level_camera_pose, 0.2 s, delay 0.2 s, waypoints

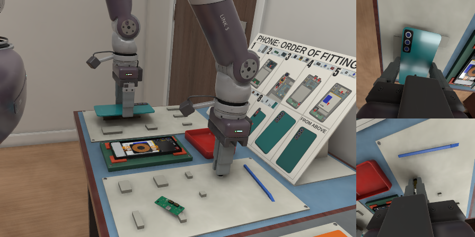R 122 341 575, 0 100 1, 26 1 -97, 10. L -127 318 824, 0 100 -1, 38 -1 -93, 77. Base. Camera 362, 3 38 92, 100 -8 0
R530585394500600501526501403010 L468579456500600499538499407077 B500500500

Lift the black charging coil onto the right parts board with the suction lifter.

R531585394500600500526500403000 L464584464499600500538500407069
